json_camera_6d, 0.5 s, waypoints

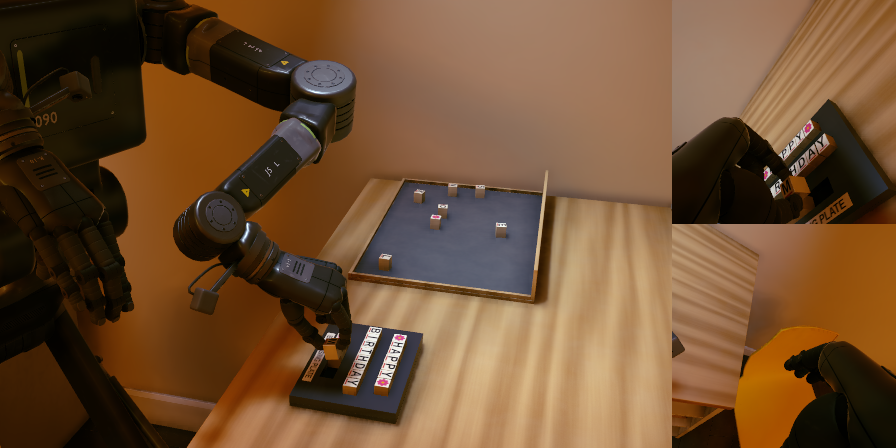R -251 60 787, 0 91 41, 81 24 -54, 96, tips 15 -12 123, 21 106 124, 4 106 125, -13 107 122, -28 104 102. L -7 153 1036, 26 75 60, -94 7 32, 5, tips 15 -32 124, 16 -60 125, 7 -46 62, -10 -42 56, -22 -41 51. Base. Camera 619, 0 -91 -41
{"right": {"position": [-0.251, 0.060, 0.787], "rotation": [0.592, -0.327, 0.737, 0.806, 0.243, -0.539], "gripper": 0.096, "thumb": [0.015, -0.012, 0.123], "index": [0.021, 0.106, 0.124], "middle": [0.004, 0.106, 0.125], "ring": [-0.013, 0.107, 0.122], "little": [-0.028, 0.104, 0.102]}, "left": {"position": [-0.007, 0.153, 1.036], "rotation": [-0.204, 0.655, -0.728, -0.943, 0.067, 0.325], "gripper": 0.005, "thumb": [0.015, -0.032, 0.124], "index": [0.016, -0.060, 0.125], "middle": [0.007, -0.046, 0.062], "ring": [-0.010, -0.042, 0.056], "little": [-0.022, -0.041, 0.051]}, "base": [0.000, 0.000, 0.000]}

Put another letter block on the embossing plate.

{"right": {"position": [-0.252, 0.061, 0.787], "rotation": [0.592, -0.325, 0.737, 0.806, 0.243, -0.540], "gripper": 0.096, "thumb": [0.015, -0.012, 0.123], "index": [0.021, 0.106, 0.124], "middle": [0.004, 0.106, 0.125], "ring": [-0.013, 0.107, 0.122], "little": [-0.028, 0.104, 0.102]}, "left": {"position": [-0.008, 0.167, 1.046], "rotation": [-0.196, 0.657, -0.728, -0.946, 0.070, 0.318], "gripper": 0.000, "thumb": [0.016, -0.046, 0.120], "index": [0.018, -0.047, 0.121], "middle": [0.007, -0.045, 0.063], "ring": [-0.010, -0.042, 0.056], "little": [-0.021, -0.041, 0.051]}, "base": [0.000, 0.000, 0.000]}
